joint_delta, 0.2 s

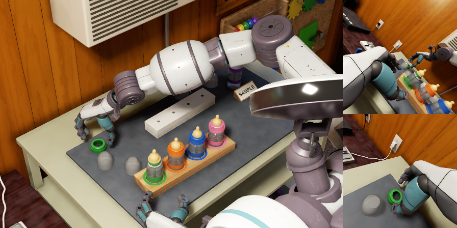R joints 124 25 -113 82 69 -39 46, 884 11 64, 0 1 -100, 89 45 0, 71, tips 21 12 153, 30 103 154, 6 104 155. L joints 47 47 -72 140 -48 -76 162, 522 35 93, 70 -68 -22, -70 -72 0, 69, tips 21 -13 154, 30 -102 154, 6 -103 155. Torso joints 388. Base. Camera -217 691 1269, 56 -51 -66, -67 -74 1

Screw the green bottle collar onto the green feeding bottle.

R496499500498496502501498t500502500i500498500m500498500 L500500500500500500500501t500500500i500499500m500500500 B500500500
